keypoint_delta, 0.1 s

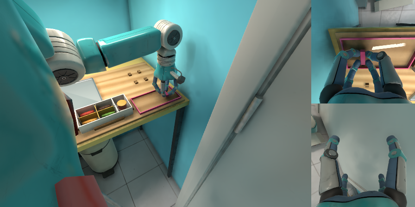R 316 548 -297, 47 66 58, 86 -20 -48, 126, tips 0 -73 123, 72 0 123, 0 72 123, -72 0 123. L 37 345 436, 2 100 1, -28 1 -96, 19, tips 0 15 124, 18 0 123, 0 -17 123, -17 0 123. Base. Head 52 43. Camera 1237, 0 68 73, 100 0 0

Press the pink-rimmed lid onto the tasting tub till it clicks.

R500500500m500500500 L500500500501500504499500496t500497499i498500499m500502500r502500499 B500500500 E500499
